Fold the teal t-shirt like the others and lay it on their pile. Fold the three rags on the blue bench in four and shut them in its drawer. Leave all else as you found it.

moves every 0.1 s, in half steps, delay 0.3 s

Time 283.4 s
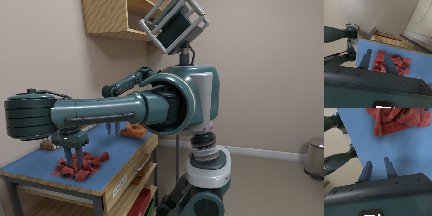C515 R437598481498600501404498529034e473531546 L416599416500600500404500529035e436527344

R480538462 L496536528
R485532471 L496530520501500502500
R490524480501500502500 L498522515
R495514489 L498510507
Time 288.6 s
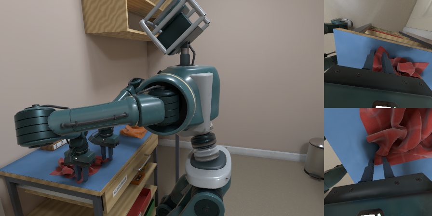C515 R432623466494600501404494529024e464545530 L415624427494600502404494529021e428538357

R495508504 L490506503
R495508504500500500495 L492508500501500502497
R495508504 L490506501
R495508504500500500495 L492506502501500502497
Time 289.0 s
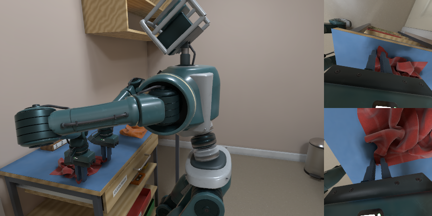C515 R431623466493600502404493529015e464545530 L414624427492600502405492529013e428539358

R493508504 L490506503
R493508504501502498495 L490508503
R491508505501502498495 L490508503
R491508505500500500495
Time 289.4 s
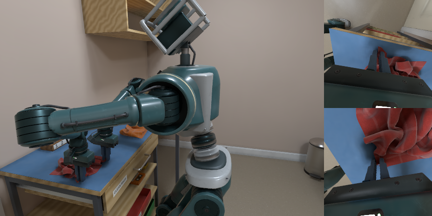C515 R430623466492600501404492528011e464545530 L413624428492600502405491529008e428539358

R494508506501500502495
L494506500
hold
hold
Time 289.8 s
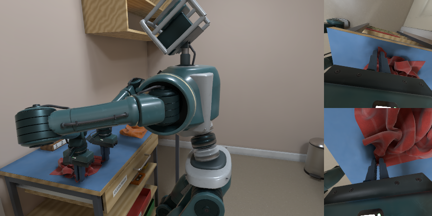C515 R429623466493600501404493529009e464545530 L413624428491600502405491529007e428539358

hold
R494504506 L496504501
R494502506 L496502501
R495500504 L496500501
R497498503 L496498501
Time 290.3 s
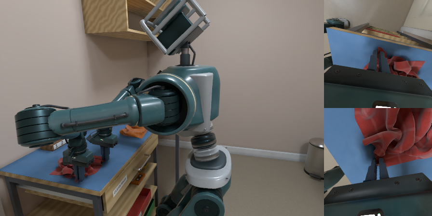C515 R429623466493600501405493529009e464545530 L412624428492600502405491529007e428539358

L498500499500500500495
R498498501 L500498500
hold
L500500500
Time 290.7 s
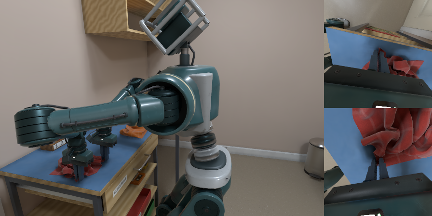C515 R429622467493600502405493529008e464544530 L412623428491600502405491529004e428538358

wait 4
R501490504499500498500 L500488500
R502478506499500496500 L502474501499500498500
R503464510499500496500 L502456501499500496500
R505454511499498496500 L504446501498500494500
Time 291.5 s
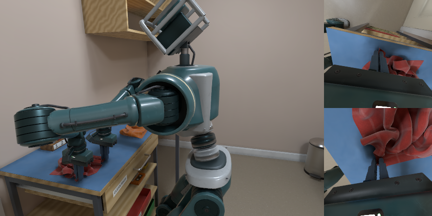C515 R429622467493600502405493529008e464544530 L412623428491600502405491529002e428538358

R507444517498498494500 L505434503498500492500
R506438519498500492500 L509428503498500492500e502464499
R506436521498500492500 L509426503498500492500e502460501
R508434520498500494500 L509428503498500492500
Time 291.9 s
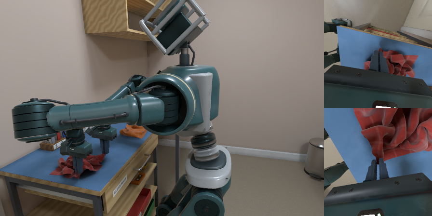C515 R429614469496600501404495528008e465541533 L412613428494600502404494529002e428535357

R511436524 L510428505
R512432526 L512428507
R514432527 L514428506
R515432529 L514430506
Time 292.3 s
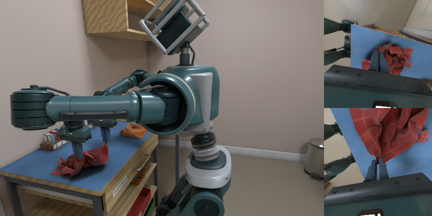C515 R431600474500600500404500529008e467534538 L414597429500600500404499529002e429527356

R518432530 L517430507
R519432530 L517432509e506466505
R521432529 L519432509e507462504
R521432529 L521432506
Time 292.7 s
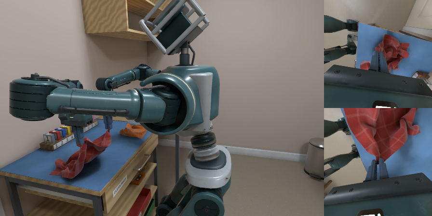C515 R434585480500600500404500529008e472527543 L417582431500600500404500529002e430521356

R523434527 L523434506
R524436524499500498500 L523434506
R526436523e530466516 L526436503
R530436522 L528438502
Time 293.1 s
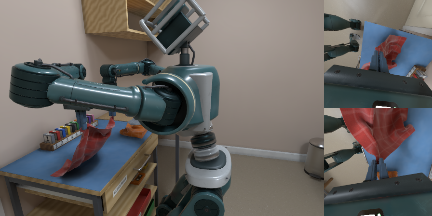C515 R439571486500600500404500529008e478520549 L422567432500600500404500529002e432514356

R535436519 L532438503
R539438517 L534438502e514462506
R538442516 L535444500498500501500
R537450512 L533450498
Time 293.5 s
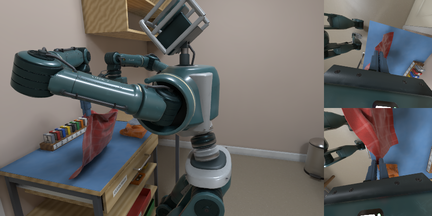C515 R445557490500600500404500529008e485513553 L427554433500600501404500529002e433508357

R530462508 L525462499
R520472504 L516474499
R509484503 L510486499
R502496501 L504496501
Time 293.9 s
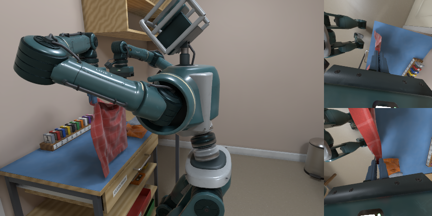C515 R453546494500600500404500529008e491509556 L435542433499600500404499529002e436501358

hold
hold
hold
hold
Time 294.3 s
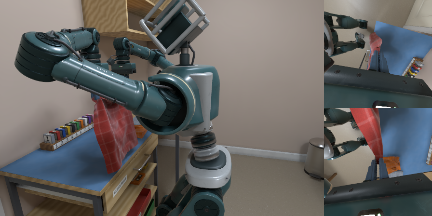C515 R455543494500600500404500529008e492507556 L437539433499600500404500529002e437500358

hold
hold
hold
hold
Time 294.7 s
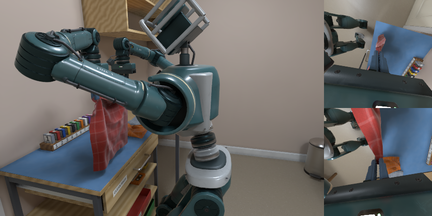C515 R455543494500600500404500529008e492507556 L436540433500600500404500529002e437500358

hold
hold
hold
hold
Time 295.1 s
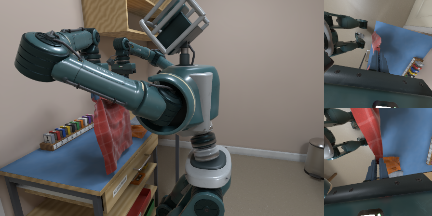C515 R455543494501600500404501529008e492507556 L436540433500600500404500529002e437500358

hold
hold
hold
hold
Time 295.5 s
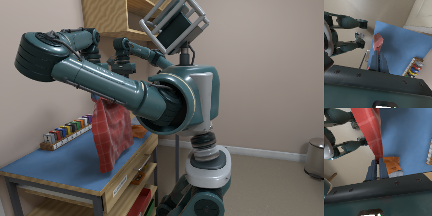C515 R455543494501600500404501529008e492507556 L436540433500600500404500529002e437500358

hold
hold
hold
hold
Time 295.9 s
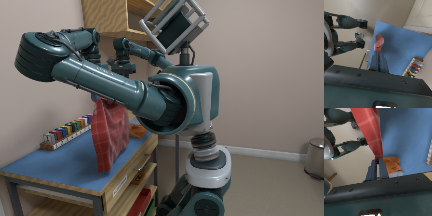C515 R455543494501600500404500529008e492507556 L436540433500600500404500529002e437500358

hold
hold
hold
hold
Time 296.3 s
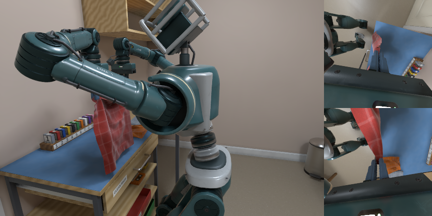C515 R455543494501600500404500529008e492507556 L436540433500600500404500529002e437500358

hold
hold
hold
hold
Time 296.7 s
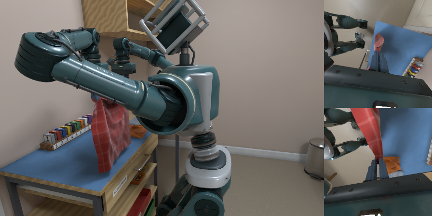C515 R455543494501600500404500529008e492507556 L436540433500600500404500529002e437500358

hold
hold
hold
hold
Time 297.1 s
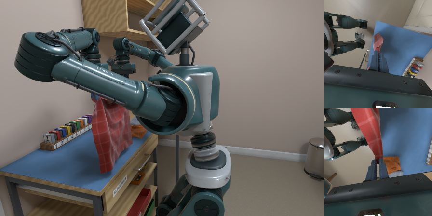C515 R455543494501600500404500529008e492507556 L436540433500600500404500529002e437500358

hold
hold
hold
hold
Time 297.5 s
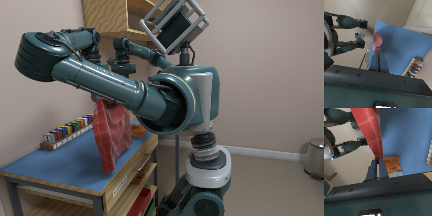C515 R455543494501600500404500529008e492507556 L436540433500600500404500529002e437500358

hold
hold
hold
hold
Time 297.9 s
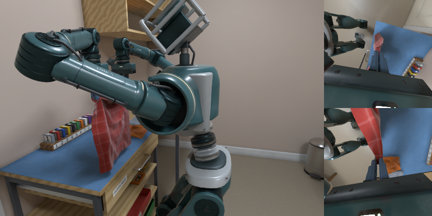C515 R455543494501600500404500529008e492507556 L436540433500600500404500529002e437500358

hold
hold
hold
hold
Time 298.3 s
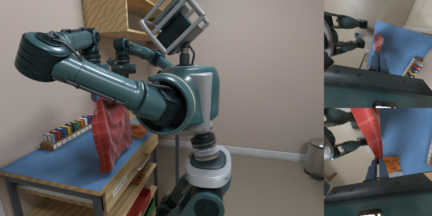C515 R455543494501600500404500529008e492507556 L436540433500600500404500529002e437500358

hold
hold
hold
hold
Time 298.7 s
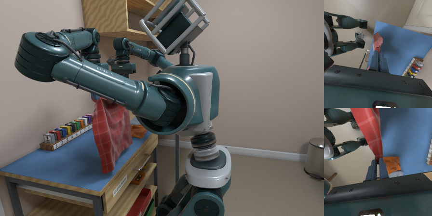C515 R455543494501600500404500529008e492507556 L436540433500600500404500529002e437500358

hold
hold
hold
hold
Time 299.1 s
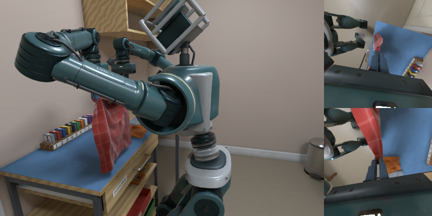C515 R455543494501600500404500529008e492507556 L436540433500600500404500529002e437500358

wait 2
R512496498 L511496495
R525492494 L522490489
R539490492 L535488485
R548492492 L545492482
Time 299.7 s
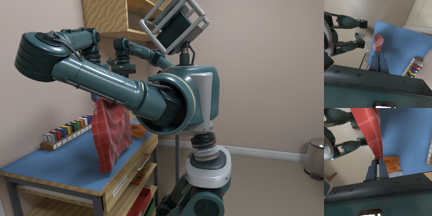C515 R455543494501600500404501529008e492507556 L437540433500600500404500529002e437500358

R551502491 L548502479499500498500
R552514491500500500500 L548514479
R543534491e519504513 L540532481e508504479
R530552495 L528548487e503510482
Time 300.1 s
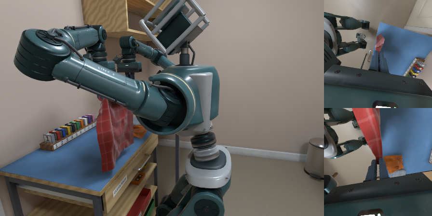C515 R463542492500600500404500529008e495506557 L444538430499600500404499529002e439499356

R509562502 L506558494e495520489
R487562506 L488560502e488524495
R468546512 L467546508
R455526516 L452526515
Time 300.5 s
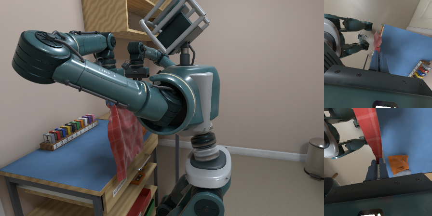C515 R471550491500600500404500529008e498507560 L452545426500600500404500529002e440500352

R443516519501500502500 L443514517
R439514519501500504500 L437514519501500502500
R441518518501500504500 L437516519504500505500
R443520517502500506500 L441520518502500508500
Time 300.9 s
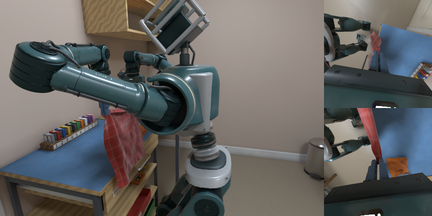C515 R464558494500600500404500529008e496513561 L444554428500600500404501529002e437504353

R446524516502500508500 L443524517502500506500e490508514
R446524516502500508500 L443526517502500506500
R449528518502500506500 L443526517502500508500
R448528516502500506500 L445528517502500508500
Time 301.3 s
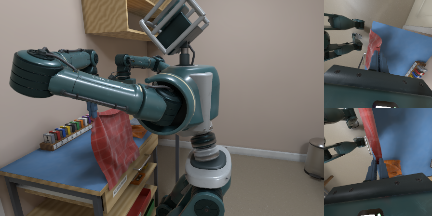C515 R452562497497600501404497529008e493516560 L431558432497600501404497529002e434508355

R448530516502500508500 L446530516502500506500
R450530515502500508500e488510493 L446530516502500506500
R450532515502500508500e488510493 L446532516504500507500
R451532517502500508500e488512493 L448534516502500508500
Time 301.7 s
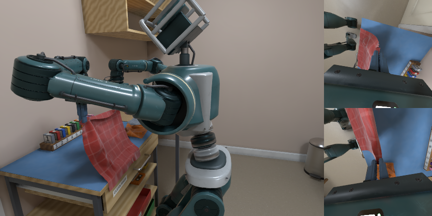C515 R440568501493600502405493529008e490519559 L419564436493600502405493529002e432511359

R453534516502500508500 L450536515502500508500
R454536514502500508500 L450536515502500508500
R454538514502500508500 L450538515502498508500e491514517
R454538514502500508500 L450540515502498508500e491514517
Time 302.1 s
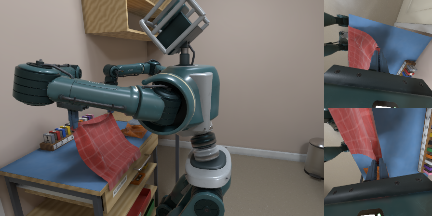C515 R430575504488599503405488529008e487522558 L408571439489599503405488529002e429514362

R455538516502500508500 L450540515503500510500e491518517
R455538516502500508500 L452542515502500508500e491520517
R454538514502500508500 L452540515502500508500
R454538514502500508500 L452540515502500508500
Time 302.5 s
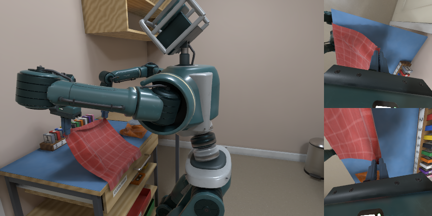C515 R420583507483598505406482529008e484526556 L398579442484599505406483528002e427518366

R454538514502500508500 L450540513502500508500
R454536514502500508500 L450540515504500507500
R452534515505500509500 L450538515505500509500
R454536514505500509500 L450538515503500510500
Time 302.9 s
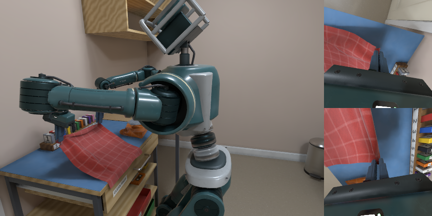C515 R411590509479598506407478528008e481530554 L389587445479598506407478528002e425522370

R454534514502500508500 L450538515503500510500
R455536516502500508500 L450540515502500508500e495520531
R455534516502500508500 L450540513502500508500
R456534513502498508500 L452538515503500510500
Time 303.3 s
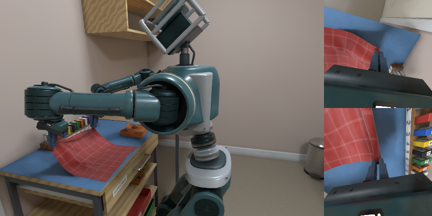C515 R400598513473596509408471528008e477534550 L377596448473596508408472528002e423528375

R458530513502500508500 L456536513503498510500
R464528511502500508500 L460532512502498508500
R471520509502500506500 L469524509502500506500
R479516506501500504500 L476516505
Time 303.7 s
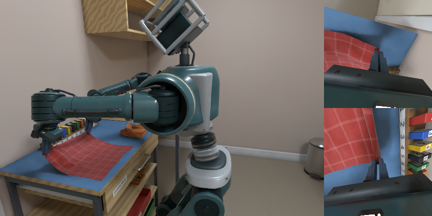C515 R391605516468594509410466527008e474539546 L367605452468594510410466527002e422533382

L489508503
R496502501501500502500 L496502501501500502500
L500500500
hold
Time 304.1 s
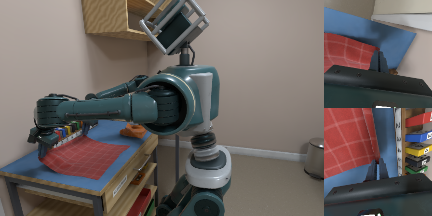C515 R385610517464593511411463527008e471542543 L361609453465593511411463527002e422538387

hold
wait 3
R506494500 L506492498
R512486498 L513484496501500502500
R519478494501500502500 L523474493
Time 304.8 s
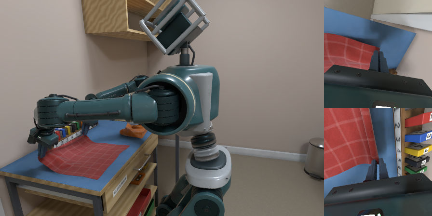C515 R385610517464593511411462527008e471543542 L361610453464593511411463527002e422538387

R525474492 L531468491501500502500
R531472493501500502500 L538464488501498502500e503464468
R535472491501500502500 L542464487499498504500e505462467
R539476490501500502500 L546468486499500504500
